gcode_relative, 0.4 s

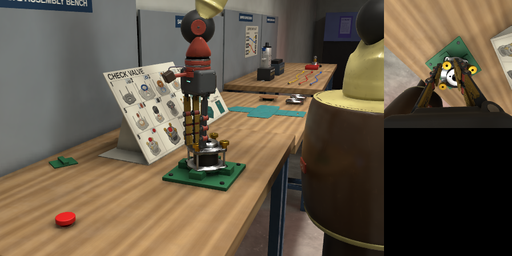R 484 51 115, 0 0 -100, 59 -81 0, 34. Base. Camera 423 967 390, 8 -96 -26, -100 -8 0

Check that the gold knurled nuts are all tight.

G91 G1 X0.5 Y0.9 Z9.1 A0.0 B0.1 C2.0 S34.2
